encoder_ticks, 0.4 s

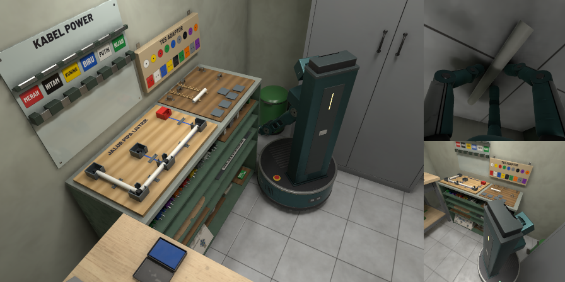R joints -27 31 38 -42 -59 -83, 533 167 22, 7 11 -99, -66 75 4, 38, tips 0 -28 153, 24 14 153, -24 14 152. Torso joints 22. Base. Camera -1212 897 1823, 71 -18 -68, -29 -95 -6
1746,2397,2481,1573,1379,1106,38,0,-28,153,24,14,153,-24,14,152,22,0,0,2048

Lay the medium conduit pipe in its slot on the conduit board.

1735,2383,2506,1578,1363,1106,39,0,-28,153,25,14,152,-24,14,152,22,0,0,2048
